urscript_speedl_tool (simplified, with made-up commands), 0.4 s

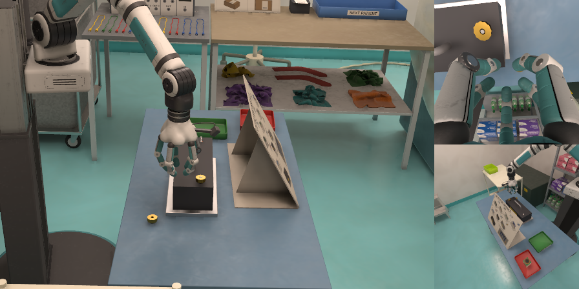R -74 823 1479, 0 100 0, -85 0 -53, 39, tips 0 -28 146, 26 -9 146, 16 22 146, -16 22 147, -26 -9 147. Base. Camera 1802, 2 45 89, 100 -4 0

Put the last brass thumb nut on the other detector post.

speedl(in_tool([-0.011, 0.115, 0.051, 0.00, 0.00, -1.81]), a=5)
rq_move(192)
set_thumb([0.000, 0.000, 0.000])
set_index([0.000, 0.000, 0.000])
set_middle([0.000, 0.000, 0.000])
set_ring([0.000, 0.000, 0.000])
set_little([0.000, 0.000, 0.000])
set_base([0.000, 0.000, 0.000])
